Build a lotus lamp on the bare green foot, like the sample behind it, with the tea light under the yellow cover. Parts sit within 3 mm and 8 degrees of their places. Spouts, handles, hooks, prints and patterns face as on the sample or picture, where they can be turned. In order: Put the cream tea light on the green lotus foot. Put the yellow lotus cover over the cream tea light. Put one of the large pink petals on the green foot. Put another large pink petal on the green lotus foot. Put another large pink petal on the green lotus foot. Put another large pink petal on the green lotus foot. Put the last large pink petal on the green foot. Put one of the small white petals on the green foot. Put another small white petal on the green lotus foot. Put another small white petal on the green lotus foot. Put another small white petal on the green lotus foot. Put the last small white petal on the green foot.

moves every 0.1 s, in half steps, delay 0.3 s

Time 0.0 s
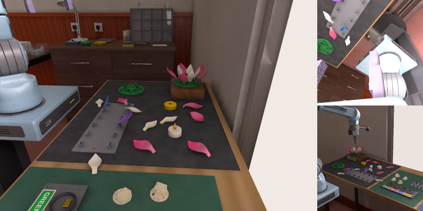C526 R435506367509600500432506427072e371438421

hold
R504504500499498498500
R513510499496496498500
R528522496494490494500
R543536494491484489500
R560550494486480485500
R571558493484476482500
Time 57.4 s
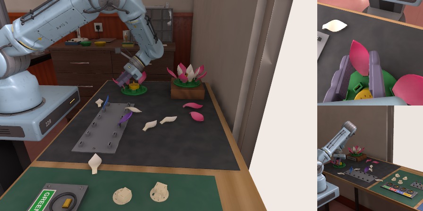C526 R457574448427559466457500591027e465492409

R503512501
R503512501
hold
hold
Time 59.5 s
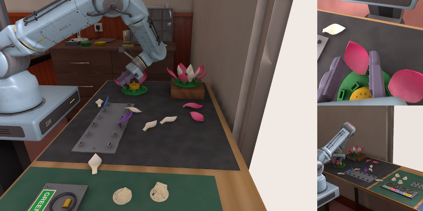C526 R458573450424554465460502592041e466494413

R576446463512516469500
R577460464510516468503e471468461
R580472462508518467500e479480462
R579482460508516467500e483488466
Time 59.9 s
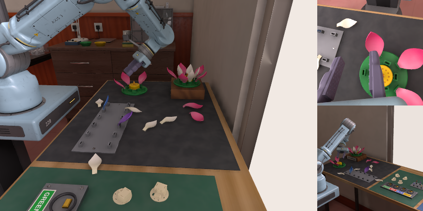C526 R470560446430566474467502594041e460484406

R581488459508516467500
R579494460506516468500
R579498460505516466500
R581502459504518465500
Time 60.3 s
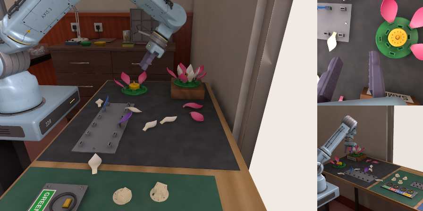C526 R487554438446583487479502598044e455479399

R581508459504518465500e501510471
R582514461502516466500e505516471
R579524460502516468500
R572536465500514469500
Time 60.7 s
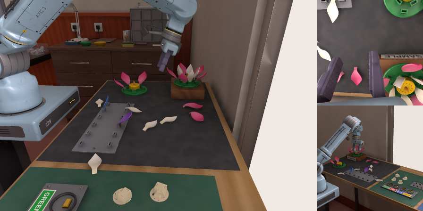C526 R504553429467594496492501600044e453478393

R561552469500512474500
R543560478500510481500
R525566487500506488500
R513564494e516534488
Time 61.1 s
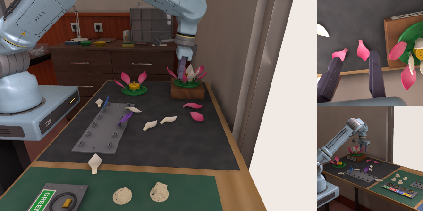C526 R521558420490599500504501600044e455483388

R504550500e513528490
R500532500499500498500
R498514501
R500506500
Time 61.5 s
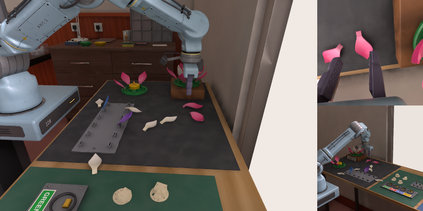C526 R527571417499600500509500600044e459490385

hold
hold
R504504500
R512510500
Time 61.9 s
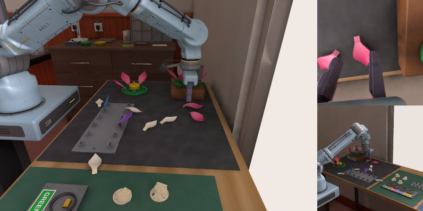C526 R528575417500600500509500600044e460492385

R522520501500498500500
R529526501
R523530500500498500500
R514530500
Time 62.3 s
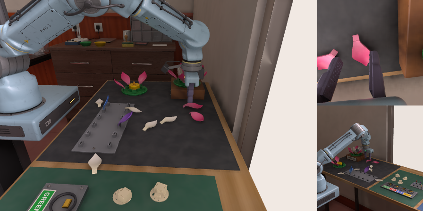C526 R529577417500600500509500600044e461493385

R507522500
R503514501
hold
hold
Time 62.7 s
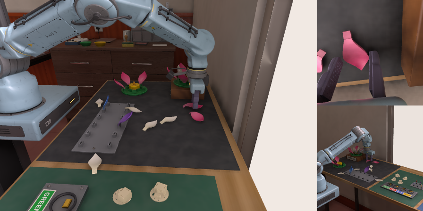C526 R533583417500600500507500600044e465499387

R500500500
R500500500500500500481
hold
hold
hold
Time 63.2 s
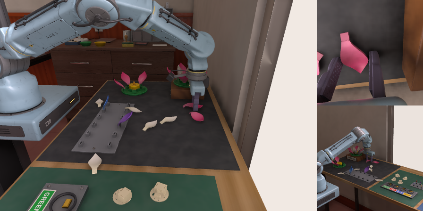C526 R534584417500600500507500600044e465500387

hold
hold
hold
hold
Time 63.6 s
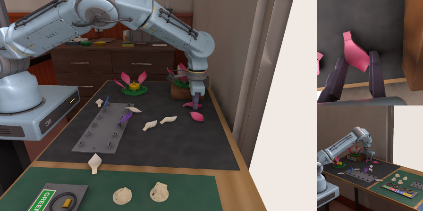C526 R534584417500600500507500600032e465500387

R500492500501500502494
R498480501
R488460503500500500500
R478442506
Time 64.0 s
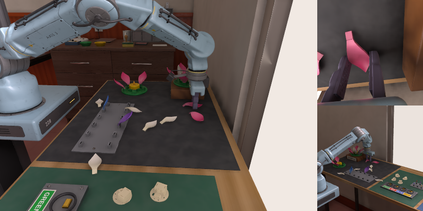C526 R534584417500600500507500600030e465500387

R466428509499502498500e467444492
R455426514e460438492
R436432518498504501500e454430493
R425454523497504502500e453434496
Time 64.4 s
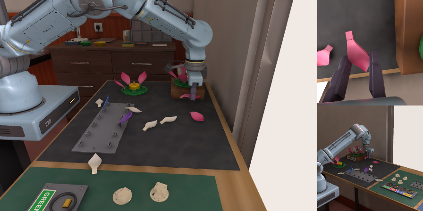C526 R530574418500600500507500600029e462494387

R425492523497504502500e463454497
R430524520e476474496
R447544517498502501500e492492498
R459550514e503504498
